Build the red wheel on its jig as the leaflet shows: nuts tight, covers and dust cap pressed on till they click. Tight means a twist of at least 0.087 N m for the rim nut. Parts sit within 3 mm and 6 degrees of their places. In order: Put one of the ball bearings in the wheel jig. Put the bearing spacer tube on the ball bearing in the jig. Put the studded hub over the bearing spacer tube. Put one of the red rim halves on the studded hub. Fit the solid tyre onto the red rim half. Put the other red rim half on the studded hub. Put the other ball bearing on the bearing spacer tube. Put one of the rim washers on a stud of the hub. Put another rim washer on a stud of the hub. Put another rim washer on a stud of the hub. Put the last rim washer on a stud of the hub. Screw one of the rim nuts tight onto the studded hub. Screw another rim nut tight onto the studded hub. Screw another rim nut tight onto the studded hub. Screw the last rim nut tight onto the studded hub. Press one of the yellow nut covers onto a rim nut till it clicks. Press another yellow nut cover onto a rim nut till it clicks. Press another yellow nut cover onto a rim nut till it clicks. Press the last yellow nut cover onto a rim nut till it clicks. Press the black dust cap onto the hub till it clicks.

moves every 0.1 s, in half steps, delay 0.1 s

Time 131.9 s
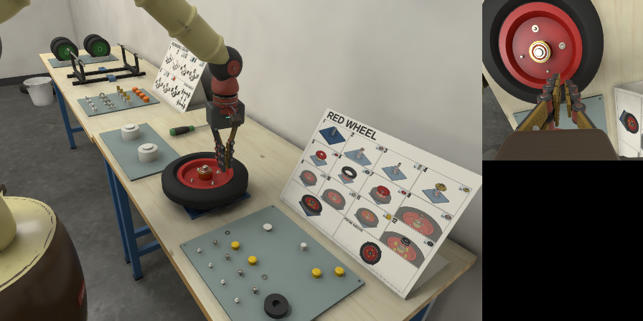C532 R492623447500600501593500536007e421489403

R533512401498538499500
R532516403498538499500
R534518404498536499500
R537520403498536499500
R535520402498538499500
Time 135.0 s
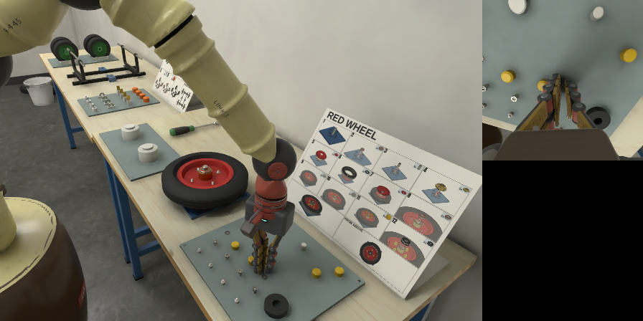C532 R517648381500600500586500449007e445503375

R492500487
R485500476
R480500467
R478500467
R485500478
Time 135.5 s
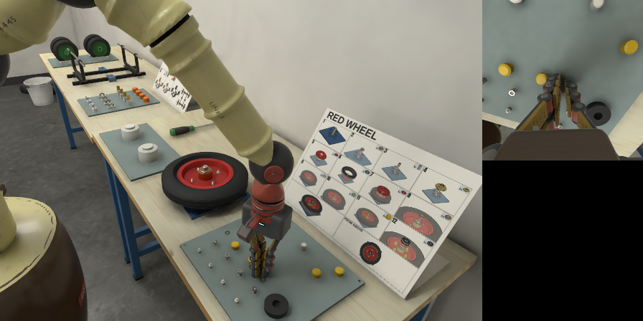C532 R515648378501600500586499449007e444502373

hold
hold
hold
R498478499500498500521
R498456499
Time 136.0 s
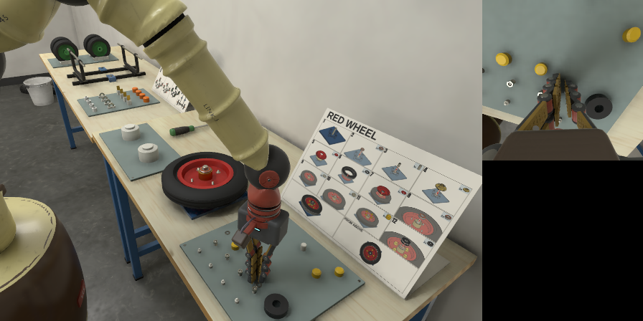C532 R514648375501600500586500449007e443501372

R500442500501502498500
R498448499500506500500
R502466501500518500500
R504486499500530500500
R504496499500534500500
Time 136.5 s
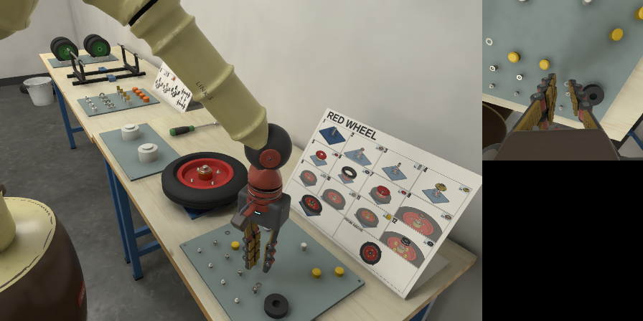C532 R514638375501600500583499444026e437496371

R504496499500536500500
R502496501500536500500
R503496499500536500500
R504498499500536500500
R506500500500536500500
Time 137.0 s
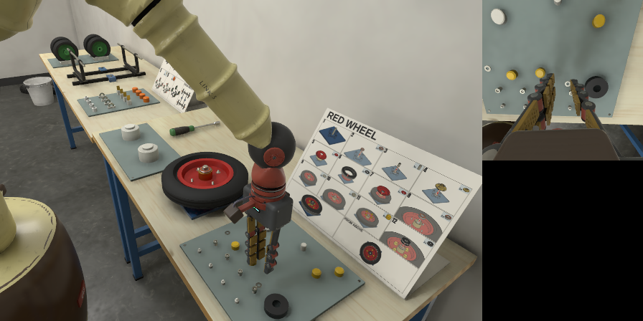C532 R515638375501600500560500420028e438496372

R506500500500536500500
R504500499500536500500
R503500499501536498500
R503500499501536498500
R503500499500536500500
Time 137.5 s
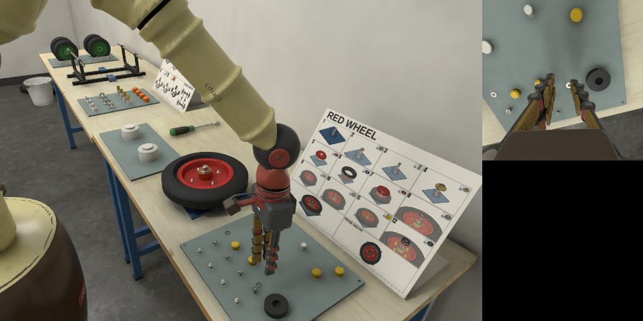C532 R517638375501600500531500405028e439498372

R503500499500536500500
R504502499500534500500
R504508499500530500500
R503520499500518500500
R500530500
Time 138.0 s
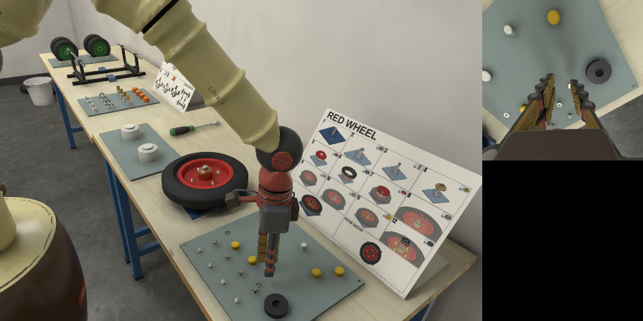C532 R518640375501600500499500400028e441499372

R500520500
hold
R498496499
hold
hold
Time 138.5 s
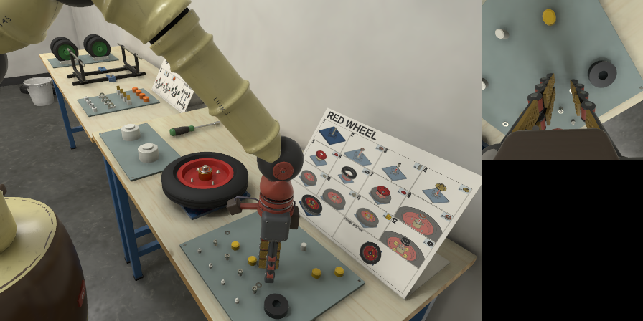C532 R519644375501600500497500400028e443502372

hold
R498506499
R498516499
R496518499
R498510499
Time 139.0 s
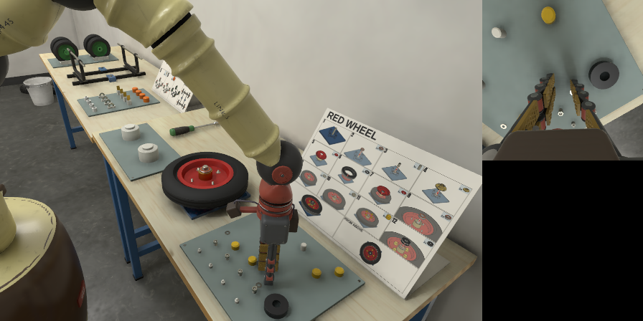C532 R519647375500600500497500400028e444503372

R498502499
R496500501
R487500500
R475500499
R464500500
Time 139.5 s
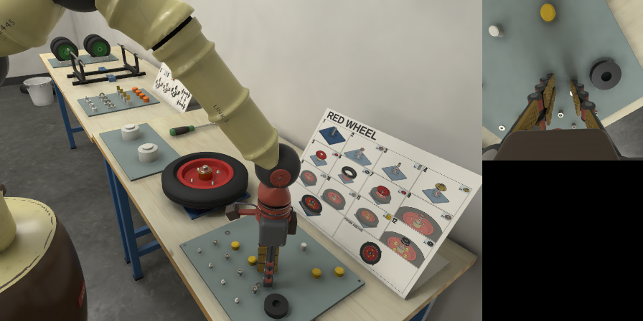C532 R518648375501600500497500400028e445503372

R460500500
R460500500500500500500
R461500501
R463500502
R468500501
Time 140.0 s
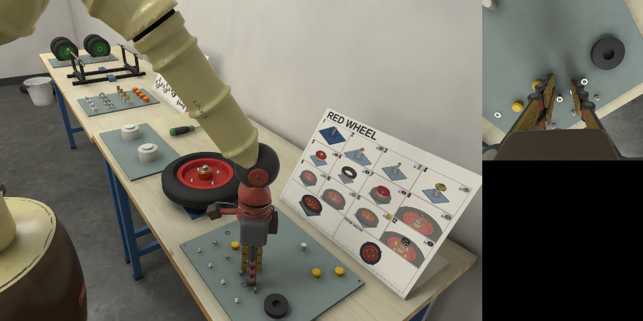C532 R509648375501600500496500400028e440499372

R479500499
hold
hold
R498500499
hold
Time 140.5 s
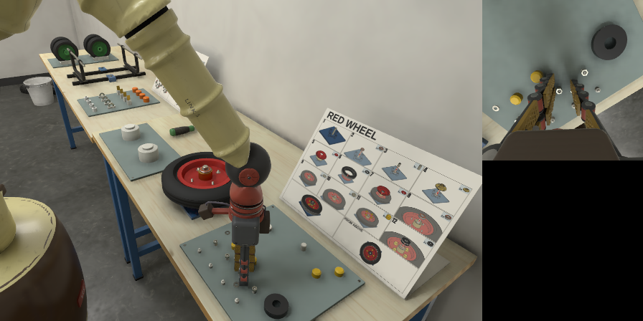C532 R505648375501600500497500400028e438498372

R501500496500506500500
R504500495500510500500
R497500497500508500500
R486500497
R475500499
R472500501
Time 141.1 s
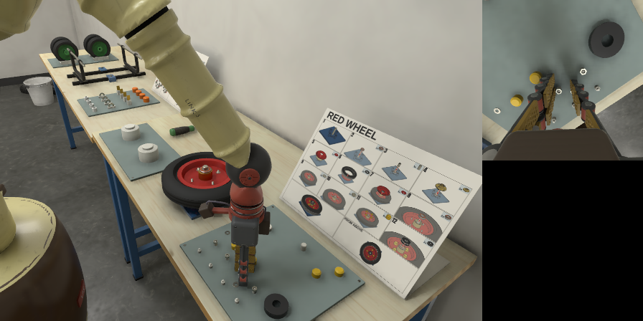C532 R505648375501600500492500400028e438498372

R478500501
hold
R496500501
hold
R496498499
